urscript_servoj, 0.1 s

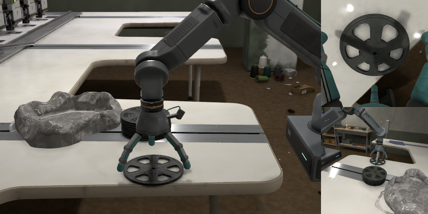R joints -20 49 80 -16 60 -92, 613 197 30, 0 0 -100, -10 100 0, 142, tips 0 -99 136, 86 49 136, -86 49 136. Torso joints 476. Camera 551 1206 552, 4 -94 -34, -100 -4 -1
servoj([-0.3407, 0.8548, 1.3923, -0.2780, 1.0498, -1.6121])
rq_move(0)
set_thumb([0.000, -0.099, 0.136])
set_index([0.086, 0.049, 0.136])
set_middle([-0.086, 0.049, 0.136])
set_torso([0.476])

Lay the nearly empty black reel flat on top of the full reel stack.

servoj([-0.3404, 0.8635, 1.4000, -0.2683, 1.0260, -1.6069])
set_index([0.086, 0.050, 0.136])
set_middle([-0.086, 0.050, 0.136])
